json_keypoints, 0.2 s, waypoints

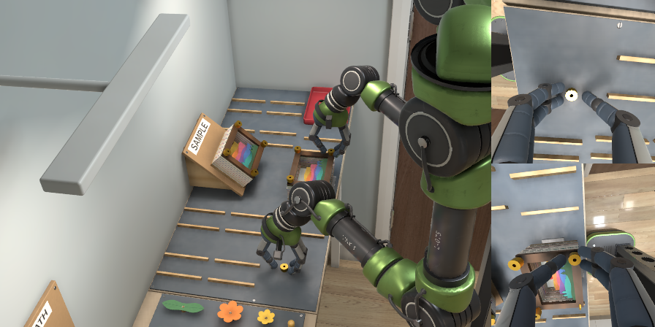R 333 -364 78, 0 0 -100, -100 -1 0, 18, tips 0 -19 145, 12 16 147, -12 16 147. L 391 12 21, 0 0 -100, 100 1 0, 26, tips 0 22 145, 12 -21 147, -12 -21 147. Base. Camera 158 946 1128, 24 -74 -63, -97 -24 -8
{"right": {"points": [332.8, -363.4, 198.0, 351.7, -363.5, 78.0, 314.1, -364.0, 78.0], "thumb": [0.0, -18.7, 145.5], "index": [11.5, 15.6, 146.6], "middle": [-11.5, 16.5, 146.8]}, "left": {"points": [390.9, 12.3, 140.9, 414.0, 12.2, 21.0, 368.4, 11.5, 20.8], "thumb": [0.0, 21.9, 145.4], "index": [11.5, -20.6, 146.6], "middle": [-11.5, -21.1, 146.9]}, "base": [0.0, 0.0, 0.000]}

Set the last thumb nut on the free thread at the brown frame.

{"right": {"points": [332.8, -363.7, 198.0, 352.4, -363.4, 77.9, 313.2, -364.1, 78.0], "thumb": [0.0, -19.6, 145.5], "index": [11.5, 16.5, 146.7], "middle": [-11.5, 18.4, 146.7]}, "left": {"points": [390.5, 12.7, 139.1, 413.9, 12.7, 19.3, 368.6, 12.0, 19.0], "thumb": [0.0, 22.0, 145.4], "index": [11.5, -20.6, 146.5], "middle": [-11.5, -21.2, 146.8]}, "base": [0.0, -0.1, 0.000]}
